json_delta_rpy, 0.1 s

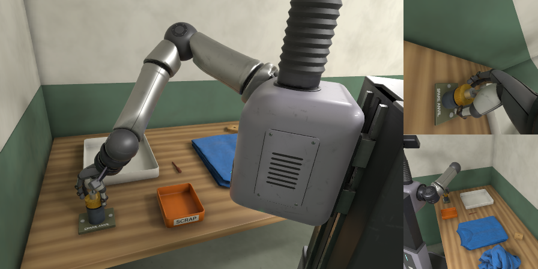R 475 -2 81, 0 0 -100, 99 -11 0, 54, tips 12 6 105, 20 72 106, 6 72 106, -9 34 56. Base. Camera 68 414 526, 27 -86 -43, -94 -33 7

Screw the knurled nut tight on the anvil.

{"arm": {"position": {"x": 0.4, "y": 0.2, "z": 0.0}, "rotation": {"roll": 0.0, "pitch": 0.2, "yaw": 12.3}}}
